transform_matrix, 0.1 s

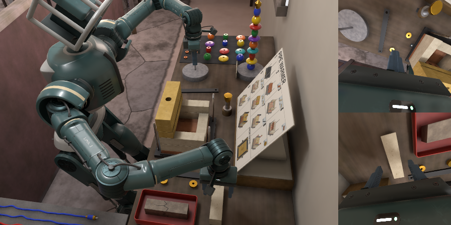R 548 -293 66, 0 1 -100, -100 0 0, 70. L 405 263 202, 1 0 -100, 15 -99 1, 0. Base. Camera 572 -861 955, -20 71 -68, 98 19 -9
right matrix: -0.005 -1.000 0.002 0.548 -1.000 0.005 0.005 -0.293 -0.005 -0.002 -1.000 0.066; gripper: 0.070
left matrix: 0.988 0.152 0.012 0.405 0.152 -0.988 -0.004 0.263 0.012 0.006 -1.000 0.202; gripper: 0.000
base: 0.000 0.000 0.000

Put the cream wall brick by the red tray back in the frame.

right matrix: -0.005 -1.000 0.002 0.548 -1.000 0.005 0.005 -0.293 -0.005 -0.002 -1.000 0.062; gripper: 0.061
left matrix: 0.988 0.156 0.011 0.406 0.156 -0.988 -0.003 0.264 0.010 0.004 -1.000 0.202
